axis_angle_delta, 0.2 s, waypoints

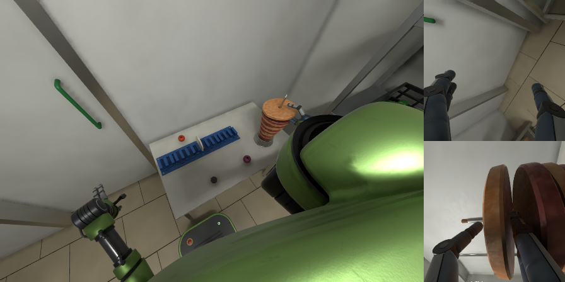R 422 -713 347, 98 18 10, 9 6 -99, 50, tips 0 -29 147, 12 37 158, -12 39 158. L 478 334 183, 74 22 -64, -61 -17 -77, 126, tips 0 75 145, 12 -74 147, -12 -74 147. Base. Head -29 56. Camera 95 -37 922, 49 -27 -83, -48 -88 0

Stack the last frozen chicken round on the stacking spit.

right position: -3.3 -0.6 0.0; rotation: 0.08 -0.99 0.10 0.3; gripper: 3.2; thumb: 0.0 0.1 0.0; index: 0.0 -0.6 0.0; middle: 0.0 -0.5 0.0
left position: 0.0 0.1 0.0; rotation: -0.02 1.00 -0.04 0.7
base: 0.0 0.0 0.0
head: 0.7 0.3
